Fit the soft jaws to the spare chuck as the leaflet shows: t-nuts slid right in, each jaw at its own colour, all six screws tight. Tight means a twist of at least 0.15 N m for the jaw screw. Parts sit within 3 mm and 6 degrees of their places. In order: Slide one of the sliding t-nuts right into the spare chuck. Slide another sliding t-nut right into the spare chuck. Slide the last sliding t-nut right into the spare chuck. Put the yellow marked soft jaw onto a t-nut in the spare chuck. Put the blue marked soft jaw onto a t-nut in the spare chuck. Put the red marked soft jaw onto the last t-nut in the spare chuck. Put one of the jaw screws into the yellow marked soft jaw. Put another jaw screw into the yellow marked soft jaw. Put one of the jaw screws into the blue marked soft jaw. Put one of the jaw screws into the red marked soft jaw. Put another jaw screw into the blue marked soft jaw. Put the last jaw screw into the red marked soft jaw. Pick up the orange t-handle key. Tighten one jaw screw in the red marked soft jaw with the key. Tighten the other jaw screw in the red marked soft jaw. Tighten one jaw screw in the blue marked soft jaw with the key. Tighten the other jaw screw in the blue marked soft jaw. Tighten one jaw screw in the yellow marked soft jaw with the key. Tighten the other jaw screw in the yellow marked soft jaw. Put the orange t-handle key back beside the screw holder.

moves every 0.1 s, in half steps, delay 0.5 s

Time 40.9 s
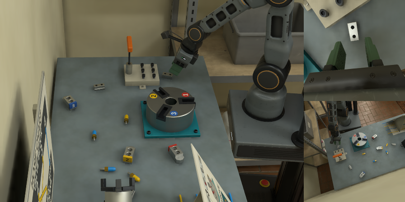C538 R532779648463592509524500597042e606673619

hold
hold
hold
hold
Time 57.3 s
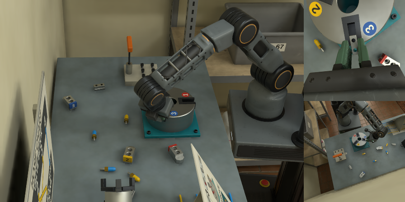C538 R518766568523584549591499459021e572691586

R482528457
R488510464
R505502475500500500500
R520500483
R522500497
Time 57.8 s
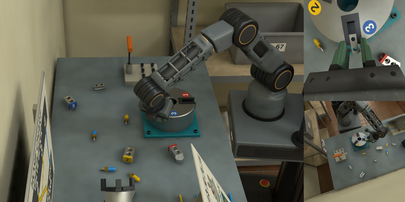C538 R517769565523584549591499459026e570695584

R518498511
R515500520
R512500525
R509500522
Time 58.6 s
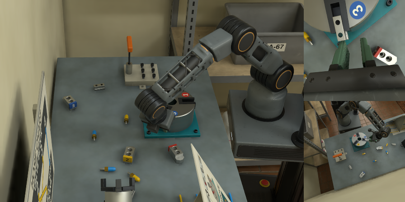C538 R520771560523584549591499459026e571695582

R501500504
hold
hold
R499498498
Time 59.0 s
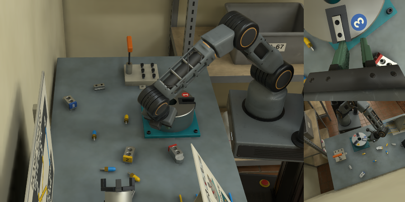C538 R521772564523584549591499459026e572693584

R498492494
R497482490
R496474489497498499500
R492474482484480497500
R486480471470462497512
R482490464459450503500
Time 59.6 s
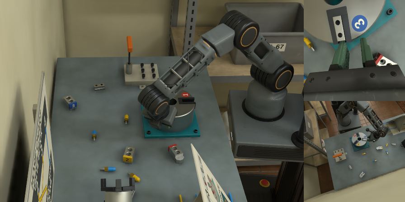C538 R521771564523584549591499459026e572693584

R481500460454444508500
R480506458454442515500
R480506458457442518500
R480504456462440520500
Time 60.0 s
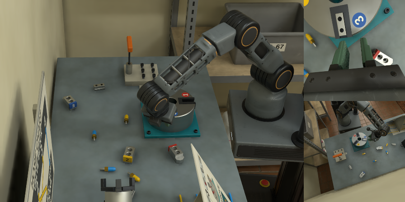C538 R520766560520587545595495468026e574691585

R480504456469436522500
R482504455476434522500
R482504455482432523500
R481504454489430525500
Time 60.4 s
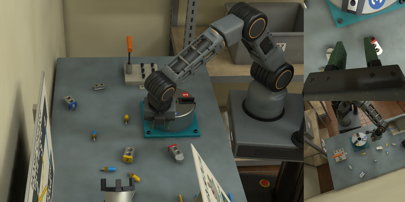C538 R516766552500598519600498510038e580685589

R481504454495430525500
R485504459502434520500
R486504463505440517500
R487504464507444517500
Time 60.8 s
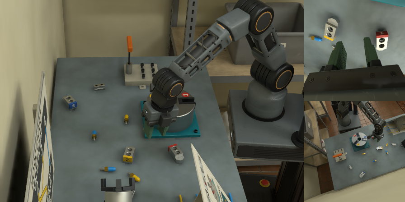C538 R512767543483599496587517547038e583683591

R487504464509446516500
R486504463512440517500
R485504459512432519500
R484504457511430520500
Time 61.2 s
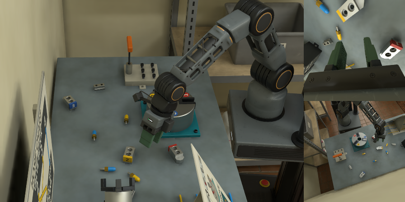C538 R508768533473594480545531584038e582684589

R483504455509428520500
R483504453506428519500
R485506452504428520500
R485504452502428520500
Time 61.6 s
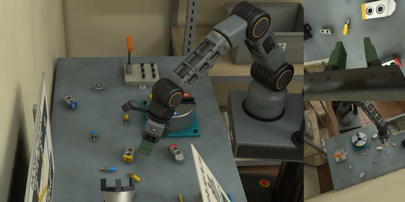C538 R505769526472593475508528596038e580687587

R485504452498430521500
R485506452497430522500
R485510452495434523500
R487520458496448520500
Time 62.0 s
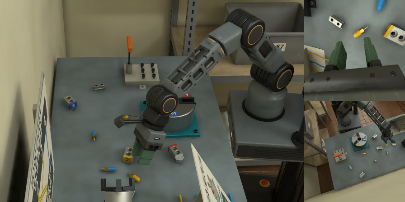C538 R502770517474591467456519587038e576691583

R489528466496466514500
R496520480498484507500
R498506494
R500498500
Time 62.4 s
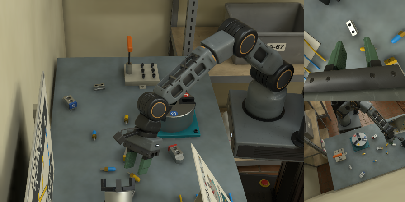C538 R499771506481587455416509554038e570697579

hold
R499502498
R496518487
R490534474500504500462
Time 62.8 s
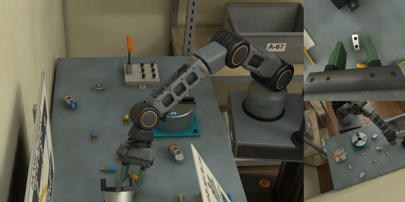C538 R496776499485584448404501528038e566704575

R488542470
R493534477
R496520489
hold
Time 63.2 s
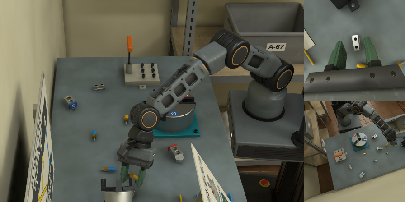C538 R496776499485584448404501529038e565705574

hold
hold
R498498501
hold
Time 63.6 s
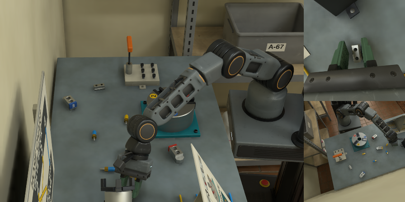C538 R494784493484584448405501530020e563712571

hold
hold
R501464502499506498500
R501428508501512496500
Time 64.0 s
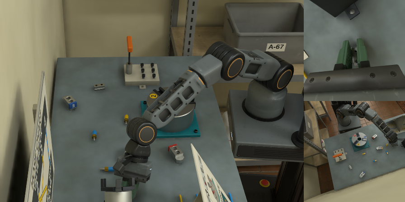C538 R494784493484584448405501530013e563712570

R503402524506516498500
R503402543513520502500
R505420576516534497500
R508448604515548489500
R510474623512558484500
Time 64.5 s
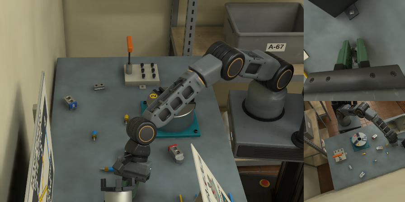C538 R494782493484584448405501532013e563711571

R511488627509562482500
R514498628509564482500
R514502628508566485500
R514502628507566489500
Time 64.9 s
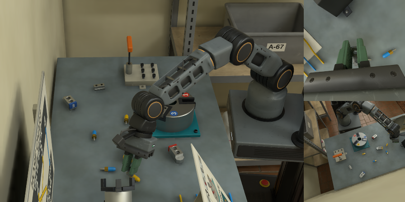C538 R495761505476588460414500551013e572696579

R512502630508566491500
R512502630506568494500
R514502628505568496500
R514502628504568501500
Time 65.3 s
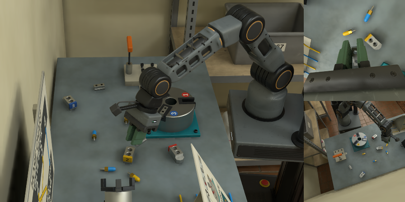C538 R497759528473593475440504580013e577688588

R514502630506568504500
R514500628506568506500
R514500628505566509500
R513502626506564513500
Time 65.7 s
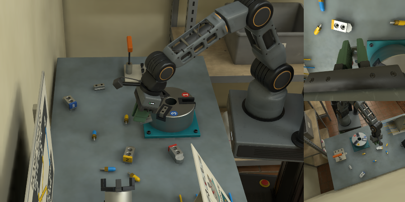C538 R500759555471595493484503599013e584681597

R512504618507560515500
R511508599509550514500
R509512579512538511500
R505514555513526508500
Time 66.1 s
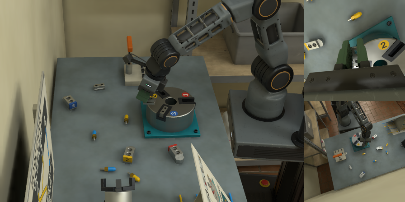C538 R502759582469595510533500595013e590677605

R505518536514518506500
R509528516513516506500
R513532502508514506500
R510522497
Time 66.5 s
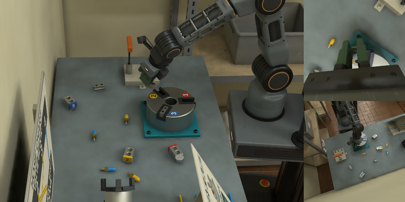C538 R505760608468590530571502571013e594675610

hold
R502500499500500500500
hold
hold
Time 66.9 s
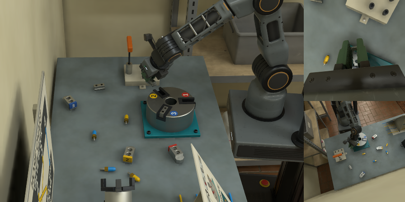C538 R506764614469586541579500561013e593676610

hold
R503500495
R504500492
R506500492
R506500494
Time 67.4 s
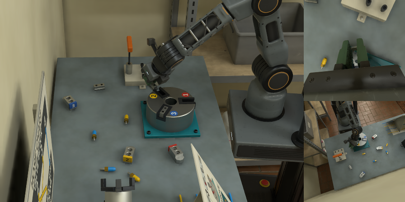C538 R508766614469584544581500559013e592676609

R506500494
R504500494
R503498495
hold
hold
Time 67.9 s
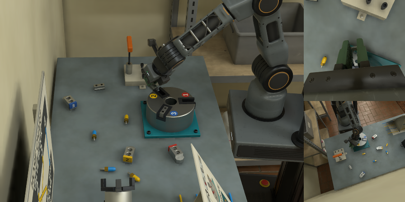C538 R508766613469584544581500559013e592676609

R500500500
hold
R504500494
R509500489
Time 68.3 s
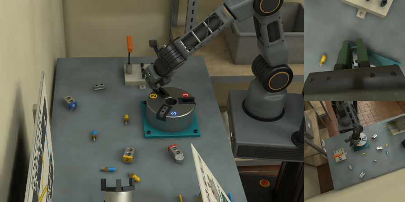C538 R509766611469584544581500559013e593676608

R512500484
R510500486500500500512
R506500492
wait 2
R499500503
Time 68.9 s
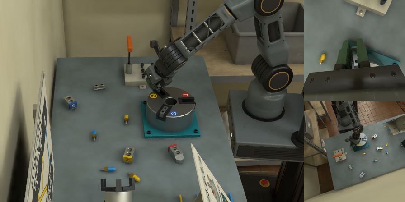C538 R511766610469584544581500559013e593676608

R491500511
R486500521
R485500524
R490498522
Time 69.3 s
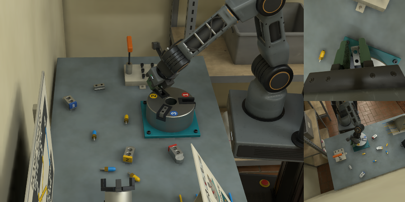C538 R512766608469584544581500559025e594676608

R504500520
R518500517
R521500508
R519500494
